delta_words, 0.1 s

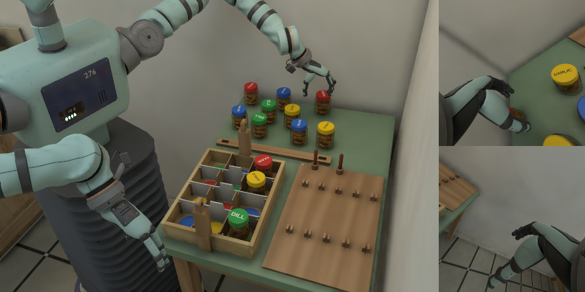R -189 586 453, 0 100 0, 75 1 -66, 81, tips 13 -10 103, 18 89 104, 3 90 105. L 250 676 1093, -1 100 -1, -100 -1 1, 62, tips 13 -2 105, 18 -76 105, 3 -77 105. Base. Camera 1624, -6 62 78, 100 9 0

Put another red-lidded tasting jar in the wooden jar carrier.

R right 0 tipaway 0 L right 25 down 5 away 43 tipaway 1 ccw 6 open 1t500500500i500500500m500500500 B500500500
